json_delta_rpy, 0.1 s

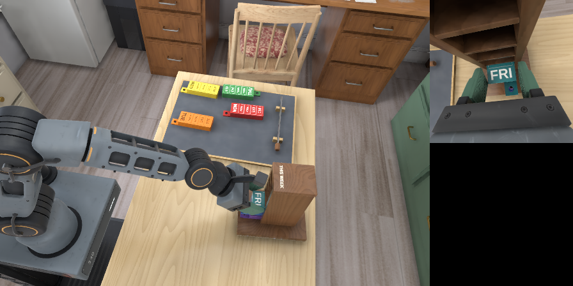R 622 116 106, 74 6 -67, 8 -100 0, 54. Base. Camera 567 -211 809, -8 56 -83, 99 17 1

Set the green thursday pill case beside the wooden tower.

{"arm": {"position": {"x": -9.0, "y": -0.1, "z": 10.9}, "grip": 0.64}}
